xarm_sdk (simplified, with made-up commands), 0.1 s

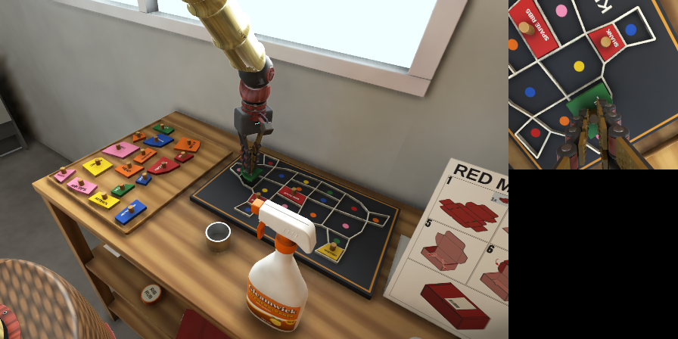R 694 160 933, 0 0 -100, -96 29 0, 10. Base. Camera 216 -310 1450, 57 54 -63, 72 -69 6
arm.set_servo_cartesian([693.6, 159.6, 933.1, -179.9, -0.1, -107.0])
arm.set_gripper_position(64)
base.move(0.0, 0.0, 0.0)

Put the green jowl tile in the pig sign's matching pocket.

arm.set_servo_cartesian([694.2, 159.4, 921.2, -179.5, 0.1, -106.7])
arm.set_gripper_position(1)
base.move(-0.1, -0.1, 0.0)
